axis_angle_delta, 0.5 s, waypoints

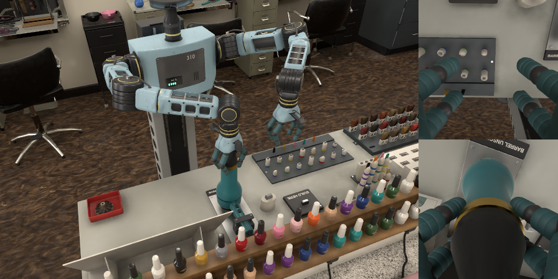R 515 -7 196, 0 0 -100, -23 97 0, 39, tips 19 -27 130, 19 28 131, -19 27 130, -19 -27 131. L 516 208 236, 0 0 -100, -10 -100 0, 52, tips 19 34 131, 19 -34 131, -19 -34 131, -19 34 131. Base. Camera 1233 -399 929, -72 33 -61, 44 90 -4

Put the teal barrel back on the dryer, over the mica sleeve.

right position: -0.1 0.0 1.8; rotation: 0.00 0.00 1.00 33.5; gripper: 6.2; thumb: -0.1 -1.2 0.1; index: 0.0 1.1 0.0; middle: 0.0 1.2 0.0; ring: 0.0 -1.1 0.0
left position: 0.0 0.1 0.0; rotation: -0.91 -0.40 0.11 0.4; gripper: 5.2; thumb: 0.0 0.0 0.0; index: 0.0 -0.1 0.0
base: 0.0 0.0 0.0
